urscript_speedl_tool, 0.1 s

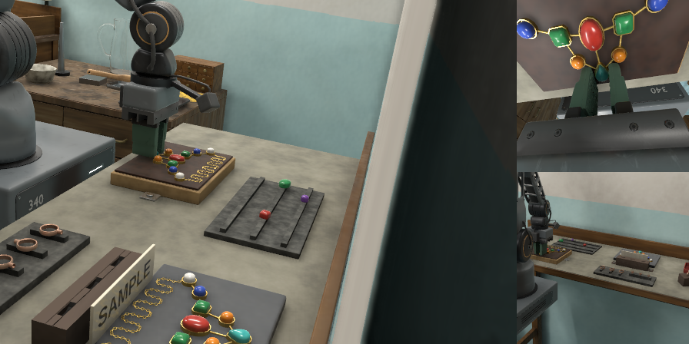R -137 286 844, 0 100 0, -26 0 -97, 17. Camera 1166, 5 34 94, 99 -14 0

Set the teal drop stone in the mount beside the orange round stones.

speedl(in_tool([0.000, 0.001, -0.010, 0.00, 0.00, 0.00]), a=5)
rq_move(208)
